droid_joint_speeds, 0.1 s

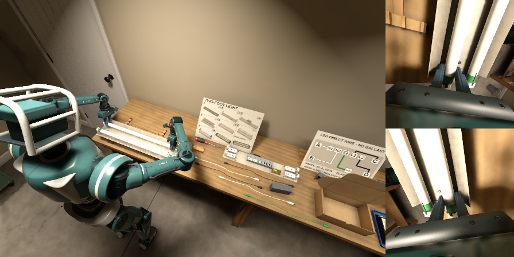R joints 65 39 -75 78 -94 96 -52, 466 -230 66, -30 8 -95, 95 0 -30, 25. L joints 80 46 -100 74 -79 85 -64, 470 306 68, -31 -8 -95, -95 1 31, 25. Torso joints 489. Base. Camera -117 -601 1050, 61 23 -76, 37 -93 1

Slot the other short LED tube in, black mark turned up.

[0.02, -0.16, -0.01, -0.36, 0.16, 0.22, -0.16, 0.68, -0.02, -0.20, -0.02, -0.33, 0.12, 0.27, -0.05, 0.64, 0.001, 0.000, 0.000, 0.00]
